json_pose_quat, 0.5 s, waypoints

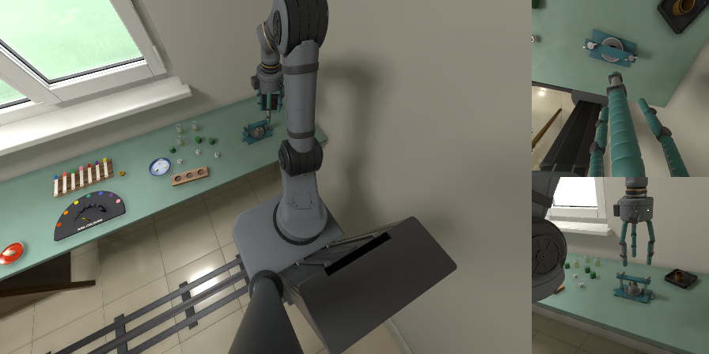R 534 -144 209, -1 0 -100, 85 -52 -1, 77. Base. Camera -5 141 800, 39 -19 -90, -44 -90 0
{"arm": {"position": [0.534, -0.144, 0.209], "rotation": [0.005, -0.872, -0.489, 0.005], "gripper": 0.077}, "base": [0.000, 0.000, 0.000]}

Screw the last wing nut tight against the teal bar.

{"done": true}
